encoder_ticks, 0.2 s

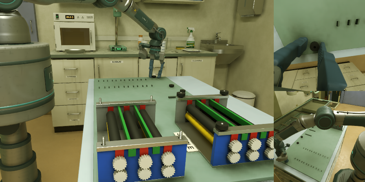R joints -23 80 43 5 61 -44, 699 299 22, -9 4 -100, -90 43 10, 33. Torso joints 283. Base. Camera 296 -905 296, 24 93 -28, 97 -25 1
1790,2958,2533,2103,2741,1544,33,283,0,0,2048

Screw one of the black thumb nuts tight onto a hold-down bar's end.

1790,2957,2534,2103,2741,1544,0,283,0,0,2048
